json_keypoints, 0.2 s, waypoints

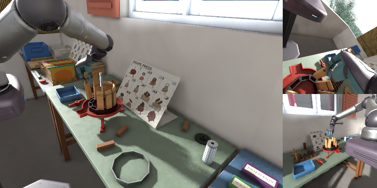R 428 68 233, 8 15 -99, -62 78 7, 2, tips 15 37 124, 23 54 126, 7 54 125, -10 42 56, -22 42 51. Base. Camera 160 -727 569, 56 69 -46, 79 -61 5
{"arm": {"points": [417.9, 50.4, 351.0, 434.2, 59.7, 232.0, 420.9, 76.6, 233.4], "thumb": [15.2, 37.3, 124.0], "index": [23.5, 53.6, 125.7], "middle": [7.2, 54.0, 125.0], "ring": [-9.9, 42.1, 56.3], "little": [-21.8, 42.0, 51.1]}, "base": [0.0, 0.0, 0.000]}

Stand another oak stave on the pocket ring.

{"arm": {"points": [423.1, 44.0, 346.6, 439.5, 54.6, 227.8, 427.3, 70.5, 229.2], "thumb": [18.2, 59.3, 115.0], "index": [21.0, 42.7, 120.8], "middle": [5.8, 43.9, 120.1], "ring": [-10.4, 41.6, 56.8], "little": [-21.5, 42.0, 51.2]}, "base": [0.0, -0.1, 0.000]}
